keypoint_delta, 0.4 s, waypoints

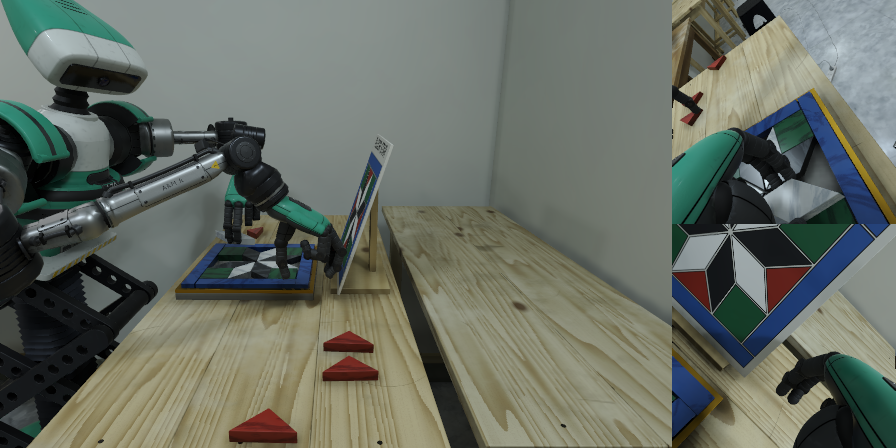R -47 272 675, -1 100 0, 98 1 20, 58, tips 15 10 124, 24 83 125, 7 83 125, -10 40 65, -21 39 59. L -218 276 896, -8 99 8, -8 -9 99, 33, tips 15 -23 124, 24 -71 125, 6 -71 125, -10 -43 56, -22 -42 51. Base. Camera 1155, 0 27 96, 100 0 0

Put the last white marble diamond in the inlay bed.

R542508408494500524505500476t500500500i500500500m500500500r500500499l500500500 L503518479501501488493499517t501487497i499507499m500507498r500500500l500500500 B500500500
